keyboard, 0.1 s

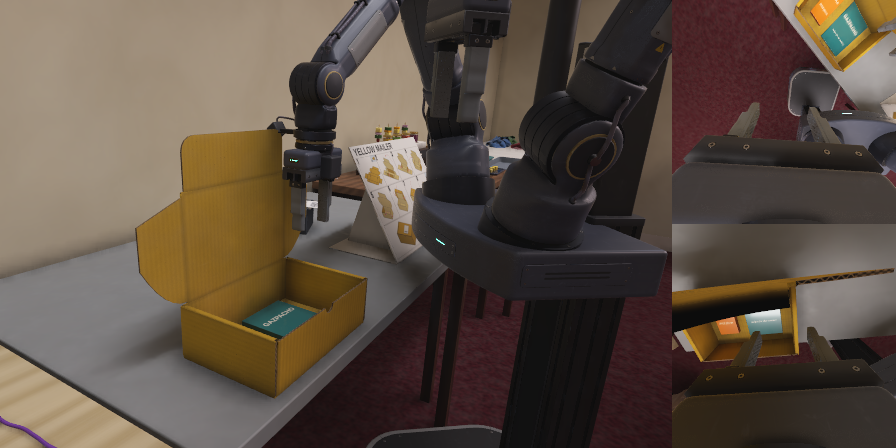R -32 217 774, 0 100 -1, 52 1 86, 66. L 132 15 536, 0 100 0, -16 0 99, 70. Base. Camera 396, 1 28 96, 100 -5 0

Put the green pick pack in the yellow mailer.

R> d9 r7 w23 x3
